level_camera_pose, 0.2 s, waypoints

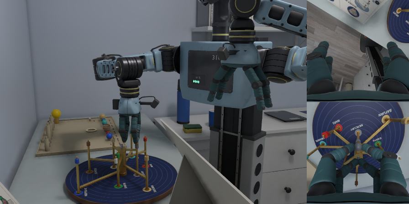R -73 304 889, 0 100 1, -10 1 -99, 11, tips 19 -13 131, 19 14 131, -19 7 131, -19 -5 130. L 205 142 697, 0 100 0, -70 0 71, 112, tips 19 66 131, 19 -66 131, -19 -66 131, -19 66 131. Base. Camera 448, 0 21 98, 100 0 0
R482576472500600501490501401011t500500500i500500500m500500500r500500500 L551535424500600500430500571112t500500500i500500500m500500500r500500500 B500500500

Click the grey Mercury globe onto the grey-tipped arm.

R482576472500600500490500401000t500502500i500496499m500497499r500503499
